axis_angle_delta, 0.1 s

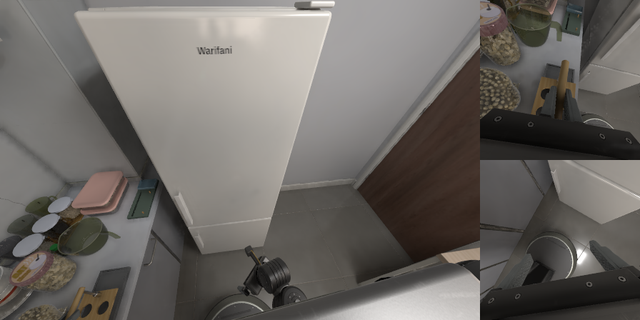R 261 -81 202, 23 26 -94, 64 -76 -5, 110. L 244 485 300, 71 -3 -70, -6 -100 -1, 15. Base. Camera 131 -14 977, 70 -14 -70, -19 -98 0

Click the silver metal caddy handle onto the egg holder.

right position: 0.0 0.0 0.0
left position: 0.0 -0.1 0.0; gripper: 5.5
base: 0.0 0.0 0.0
